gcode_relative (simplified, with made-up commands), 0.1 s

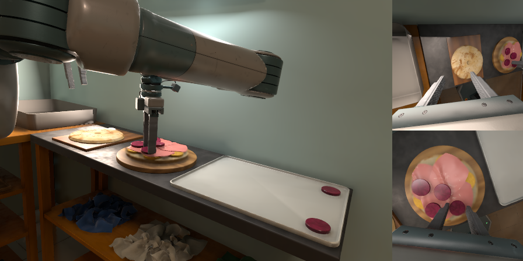R 510 -166 63, 0 0 -100, -72 -69 0, 53. L 684 292 224, -6 -27 -96, -21 -94 27, 80. Base. Camera -198 -564 307, 92 32 -22, 34 -94 8

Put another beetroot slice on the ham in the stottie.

T1 G91 G1 X-0.2 Y-1.3 Z6.1
